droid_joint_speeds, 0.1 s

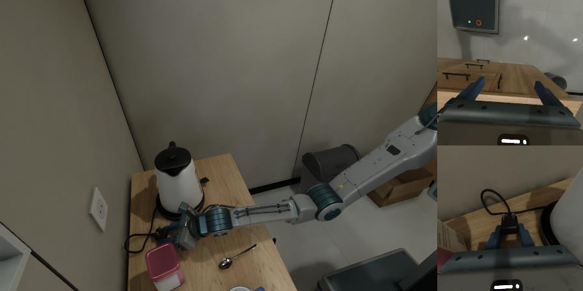R joints 52 0 51 -26 -48 -150, 928 -306 16, 79 -32 -51, -38 -93 0, 36. L joints -21 143 123 128 -45 27, 450 379 152, 0 0 -100, 0 100 0, 110. Torso joints 629. Camera 835 126 701, -18 -76 -63, -96 26 -4

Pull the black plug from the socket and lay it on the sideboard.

[0.02, 0.00, -0.04, -0.01, 0.02, 0.01, 0.68, 0.00, 0.00, 0.00, 0.00, 0.00, 0.00, 0.00, 0.000]
